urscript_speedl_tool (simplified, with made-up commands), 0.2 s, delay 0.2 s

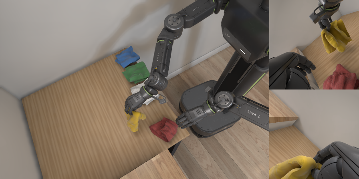R -83 829 336, -28 95 -16, -82 -32 -46, 0, tips 9 43 99, 19 49 105, 5 53 106, -11 46 103, -24 45 92. L 162 826 292, -25 97 0, 90 24 35, 68, tips 12 1 105, 18 -79 105, 3 -80 105, -11 -80 102, -23 -80 90. Base. Camera 1802, -8 87 48, 100 9 0

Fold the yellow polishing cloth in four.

right: speedl(in_tool([-0.009, -0.037, 0.048, -0.37, 0.00, 0.01]), a=5)
right: rq_move(255)
right: set_thumb([0.000, 0.000, 0.000])
right: set_index([0.000, 0.000, 0.000])
right: set_middle([0.000, 0.000, 0.000])
right: set_ring([0.000, 0.000, 0.000])
right: set_little([0.000, 0.000, 0.000])
left: speedl(in_tool([0.000, 0.000, 0.000, 0.00, 0.00, 0.00]), a=5)
left: rq_move(39)
left: set_thumb([0.000, 0.000, 0.000])
left: set_index([0.000, 0.000, 0.000])
left: set_middle([0.000, 0.000, 0.000])
left: set_ring([0.000, 0.000, 0.000])
left: set_little([0.000, 0.000, 0.000])
set_base([0.000, 0.000, 0.00])
